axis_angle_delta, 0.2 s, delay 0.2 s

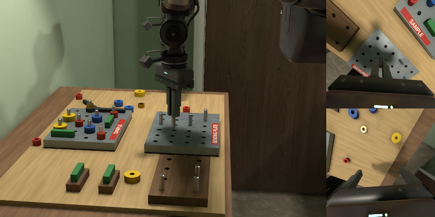R 444 -335 118, 0 0 -100, 50 -87 0, 110. L 404 45 98, 0 1 -100, 63 -78 0, 8. Base. Camera 297 1242 523, 11 -94 -33, -99 -11 0

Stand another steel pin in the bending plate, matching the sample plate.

right position: 0.0 0.1 0.1
left position: 0.0 -2.7 -1.4; rotation: -0.98 -0.14 -0.14 0.3; gripper: 0.0
base: 0.0 0.0 0.0
